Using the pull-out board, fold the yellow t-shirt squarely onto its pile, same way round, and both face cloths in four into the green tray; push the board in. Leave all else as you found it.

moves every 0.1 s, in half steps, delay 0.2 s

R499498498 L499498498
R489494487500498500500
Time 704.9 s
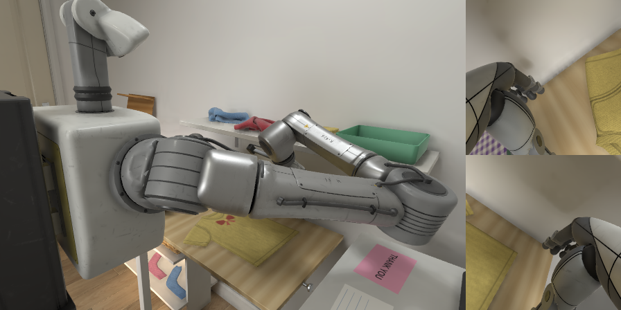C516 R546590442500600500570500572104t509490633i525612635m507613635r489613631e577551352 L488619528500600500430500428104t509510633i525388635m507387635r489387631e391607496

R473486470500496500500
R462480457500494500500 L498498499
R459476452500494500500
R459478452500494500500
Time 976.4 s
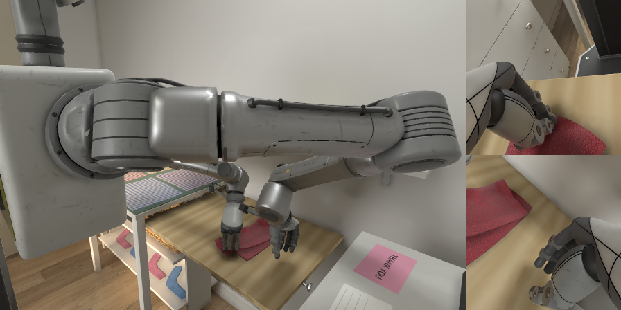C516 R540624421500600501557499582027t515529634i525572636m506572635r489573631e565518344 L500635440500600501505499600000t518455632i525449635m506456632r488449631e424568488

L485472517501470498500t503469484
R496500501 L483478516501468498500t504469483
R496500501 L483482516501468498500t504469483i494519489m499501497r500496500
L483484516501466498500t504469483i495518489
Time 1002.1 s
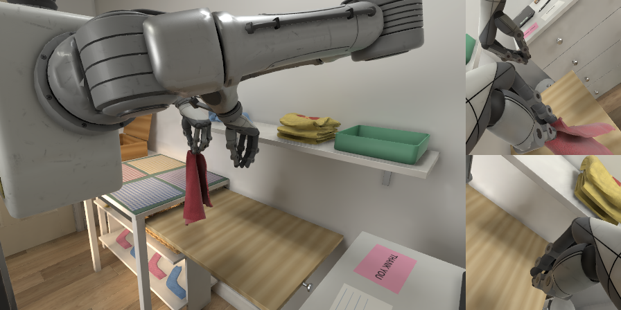C516 R507557427498600498567503574000t518545634i525556636m506554635r489555631e559477363 L473557459504600504426500567000t516465634i525450635m509447636r488448632e375520510

L499498498t505459480
Lt505459480
Lt505459480
Lt505459480
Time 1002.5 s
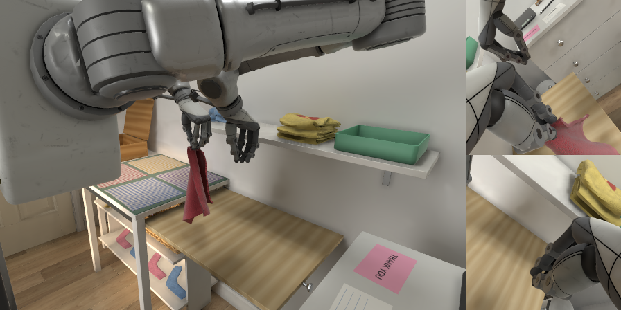C516 R507554427498600498567503574000t518545634i525556636m506554635r489555631e559474364 L473554459504600504426500567000t516465634i525449635m509447636r488448632e375517510

Lt505459480
Lt505459480
L501498498t505459480
Lt505459480
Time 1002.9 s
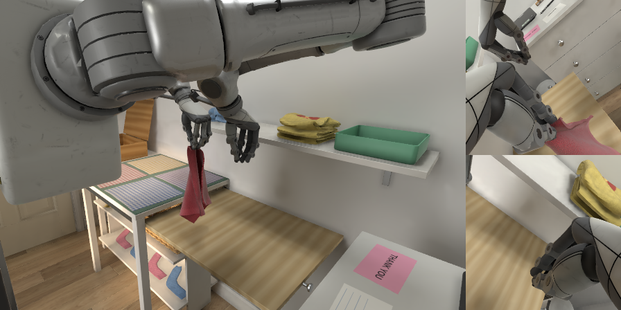C516 R507554427498600498567503574000t518545634i525556636m506554635r489555631e559474364 L473554459504600504426500567000t516465634i525449635m509447636r488448632e375517510

Lt505459480
Lt505459480
Lt505459480
Lt505459480
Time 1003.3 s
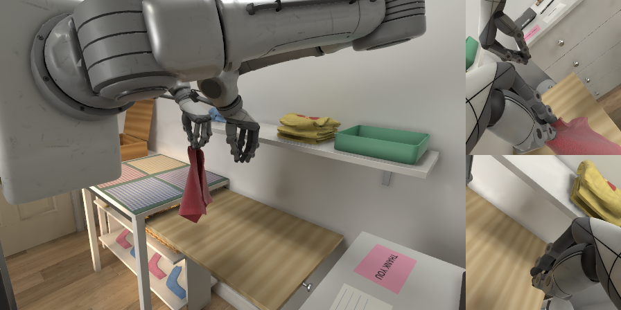C516 R507554427498600498567503574000t518545634i525556636m506554635r489555631e559474364 L473554459504600504426500567000t516465634i525449635m509447636r488448632e375517510

Lt505459480
Lt505459480
Lt505459480
Lt505459480
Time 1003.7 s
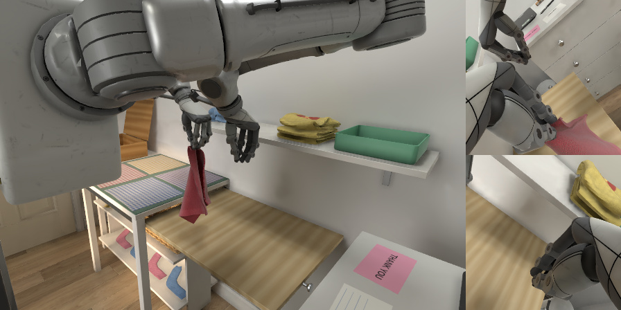C516 R507554427498600498567503574000t518545634i525556636m506554635r489555631e559474364 L473554459504600504426500567000t516465634i525449635m509447636r488448632e375517510

Lt505459480
Lt505459480
Lt505459480
Lt505459480
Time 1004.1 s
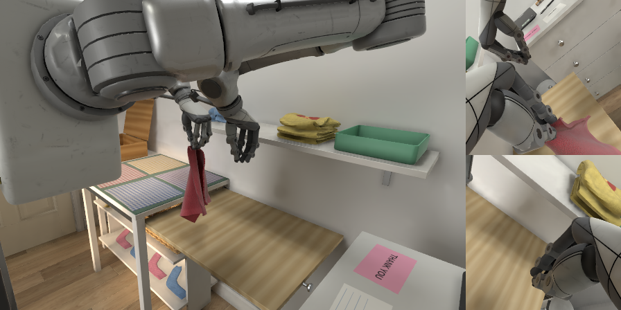C516 R507554427498600498567503574000t518545634i525556636m506554635r489555631e559474364 L473554459504600504426500567000t516465634i525449635m509447636r488448632e375517510

Lt505459480
Lt505459480
Lt505459480
Lt505459480
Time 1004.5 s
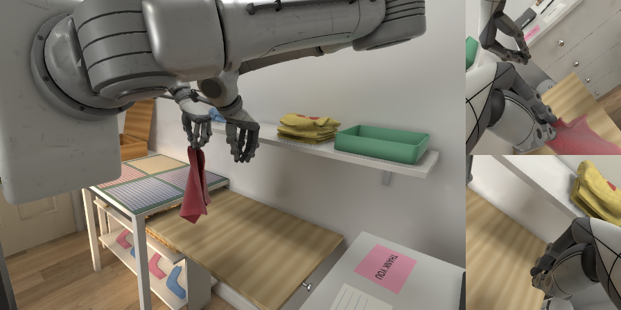C516 R507554427498600498567503574000t518545634i525556636m506554635r489555631e559474364 L473554459504600504426500567000t516465634i525449635m509447636r488448632e375517510

Lt505459480
Lt505459480
Lt505459480
Lt505459480
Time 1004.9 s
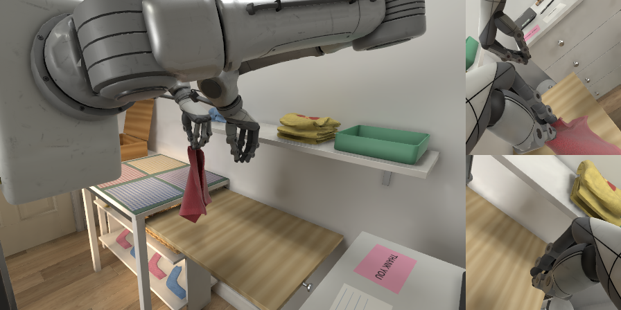C516 R507554427498600498567503574000t518545634i525556636m506554635r489555631e559474364 L473554459504600504426500567000t516465634i525449635m509447636r488448632e375517510

Lt505459480
Lt505459480
Lt505459480
Lt505459480
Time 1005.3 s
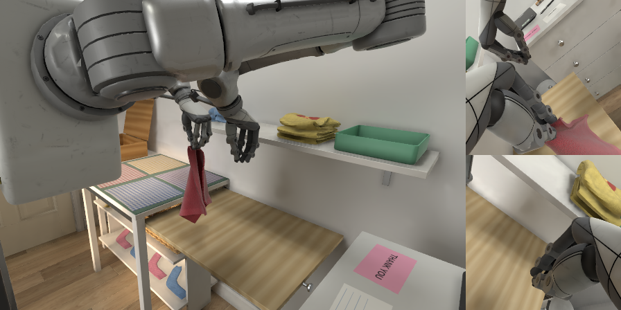C516 R507554427498600498567503574000t518545634i525556636m506554635r489555631e559474364 L473554459504600504426500567000t516465634i525449635m509447636r488448632e375517510

Lt505459480
Lt505459480
Lt505459480
Lt505459480
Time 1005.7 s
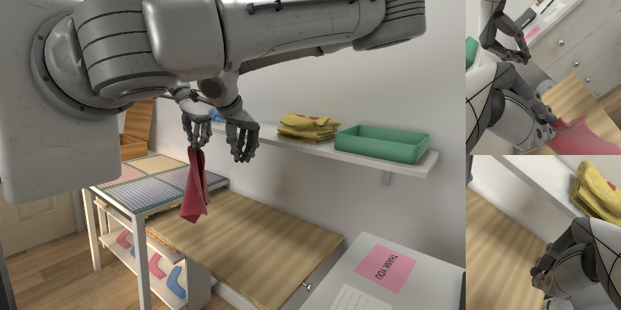C516 R507554427498600498567503574000t518545634i525556636m506554635r489555631e559474364 L473554459504600504426500567000t516465634i525449635m509447636r488448632e375517510

Lt505459480
Lt505459480
Lt505459480
Lt505459480
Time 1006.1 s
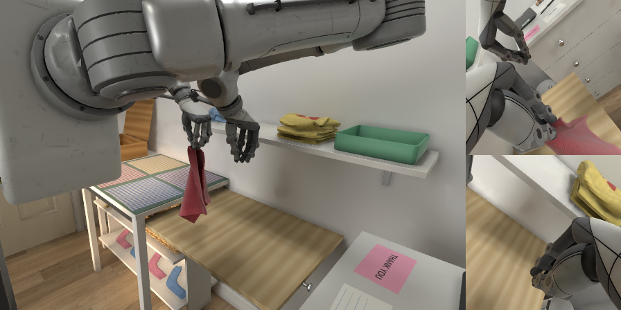C516 R507554427498600498567503574000t518545634i525556636m506554635r489555631e559474364 L473554459504600504426500567000t516465634i525449635m509447636r488448632e375517510

Lt505459480
Lt505459480
Lt505459480
Lt505459480
Lt505459480
Lt505459480
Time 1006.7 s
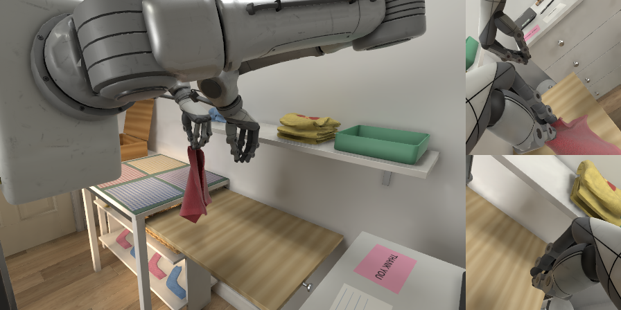C516 R507554427498600498567503574000t518545634i525556636m506554635r489555631e559474364 L473554459504600504426500567000t516465634i525449635m509447636r488448632e375517510

Lt505459480
R498510499503502505500t499499500i499500499m500503500r500503500 Lt505459480
R499524502505504512500t498491500i501509500m500513501r500509500 Lt505459480
R499536502506506516500t497483500i501518500m500517501r500513500 Lt505459480
R499538504508506518500t497483500i500518500m500517500r500516500 Lt505459480
R499538504508506517500r500510500 Lt505459480
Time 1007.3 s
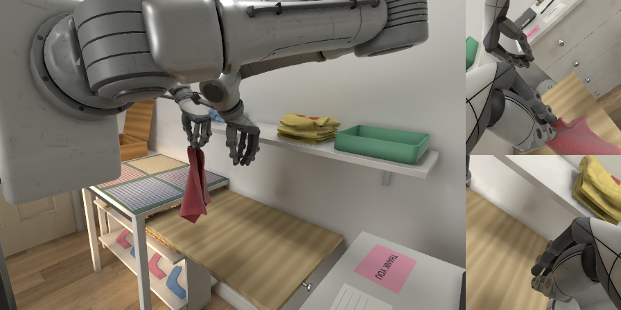C516 R507557428493600500568505573006t517540634i526561636m506562636r489561631e560477362 L473554459504600504426500567000t516465634i525449635m509447636r488448632e375517510

R497536503508506517500r500507500 Lt505459480
R497536503510506517500 Lt505459480
R497538503510506517500 Lt505459480
R497538503508506517500 Lt505459480
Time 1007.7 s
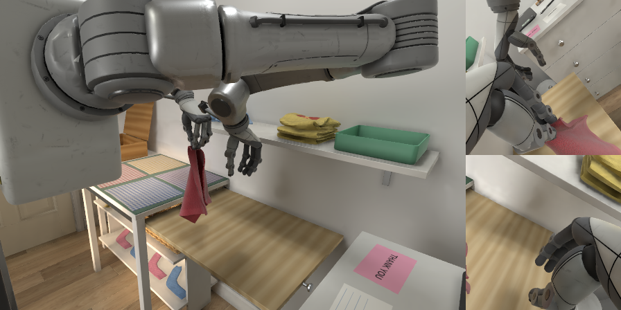C516 R506565430481598506570510570034t515526634i525576635m507575635r489575631e562485358 L474554459504600504426500567000t516465634i525449635m509447636r488448632e375517510

R495538505508504517500 Lt505459480
R490536506510504517500 Lt505459480
R484536506511504515500 Lt505459480
R482536508511502515500 Lt505459480
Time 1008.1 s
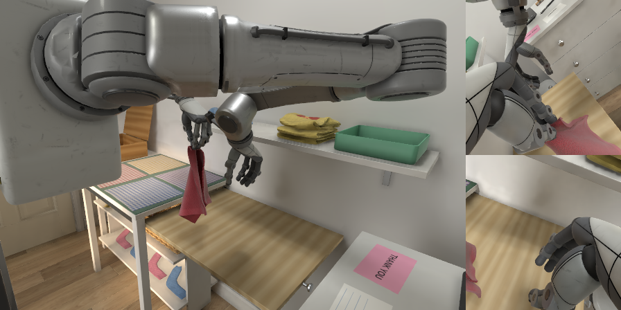C516 R505573431469594512571514569034t514525634i525576635m507576635r489576631e563494353 L474554459504600504426500567000t516465634i525449635m509447636r488448632e375517510

R479536509511502515500 Lt505459480
R479536509511502515500 Lt505459480
R477536509512502516500 Lt505459480
R475536510512500516500e494544492 L499498498t505459480
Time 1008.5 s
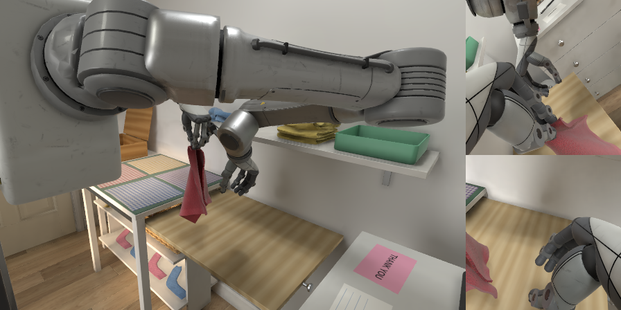C516 R500581434459589520571517569034t514525634i525576635m507576635r489576631e564503350 L473554459504600504426500567000t516465634i525449635m509447636r488448632e375517510

R477534510513500514500 Lt505459480
R477536510511502513500 Lt505459480
R477538509511502515500 Lt505459480
R477536509511502515500 Lt505459480
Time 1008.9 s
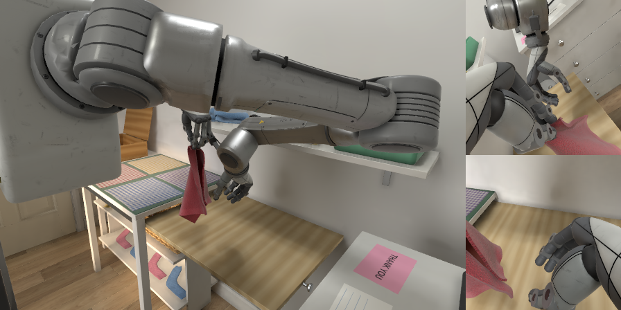C516 R496588437450582527569519570034t514525634i525576635m507576635r489576631e562513348 L473554459504600504426500567000t516465634i525449635m509447636r488448632e375517510

R477534509512502516500 Lt505459480
R484524506510502511500 Lt505459480
R491510502 Lt505459480
Lt505459480
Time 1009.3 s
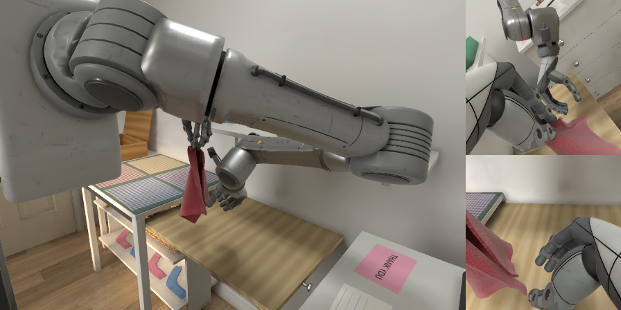C516 R491596439442574533568521571034t514525634i525576635m507576635r489576631e560524346 L473554459504600504426500567000t516465634i525449635m509447636r488448632e375517510

Lt505459480
Lt505459480
Lt505459480
Lt505459480
R500498500 Lt505459480
Lt505459480
Lt505459480
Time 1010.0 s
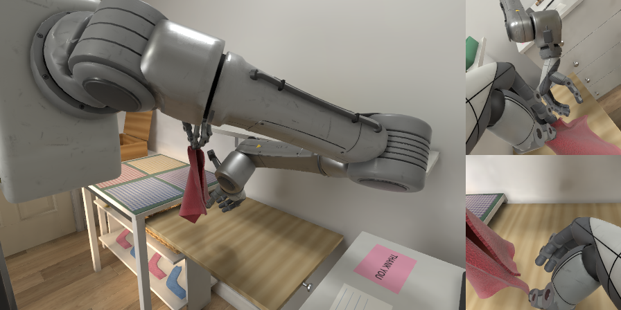C516 R490596440442574534568521570034t514525634i525576635m506576635r489576631e559526345 L473554459504600504426500567000t516465634i525449635m509447636r488448632e375517510

Lt505459480
Lt505459480
R499502498 Lt505459480
R492514498 Lt505459480
R488524499 Lt505459480
R486528498 Lt505459480
R486526498 Lt505459480
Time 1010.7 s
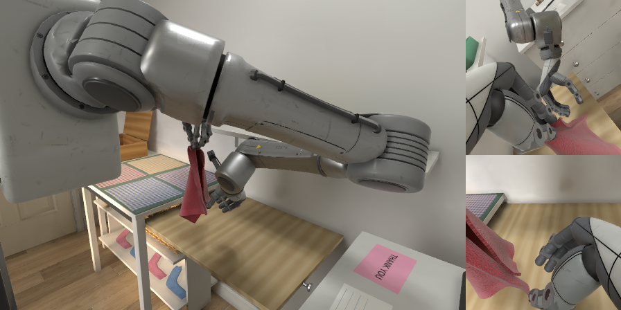C516 R490597440442574534568521571034t514525634i525576635m507576635r489576631e559527345 L473554459504600504426500567000t516465634i525449635m509447636r488448632e375517510

R485524500 Lt505459480
R485520502 Lt505459480
R484516504 Lt505459480
R483510508 Lt505459480
